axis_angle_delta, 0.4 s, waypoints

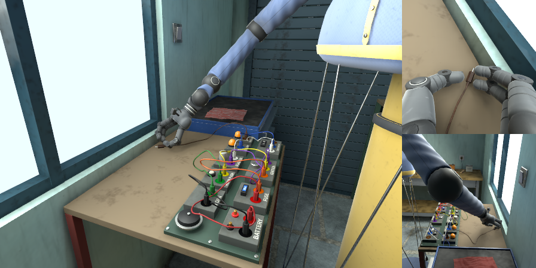R 670 -426 30, 67 18 -72, 49 -84 25, 18, tips 0 -21 159, 15 20 160, -15 20 160. Base. Camera 600 580 453, -10 -93 -36, -99 10 1

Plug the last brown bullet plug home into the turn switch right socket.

position: 0.6 -0.3 -1.9; rotation: 0.43 -0.18 0.88 1.1; gripper: 1.8; thumb: 0.0 -0.1 0.1; index: 0.0 0.0 0.0; middle: 0.0 0.0 0.0
base: 0.0 0.0 0.0
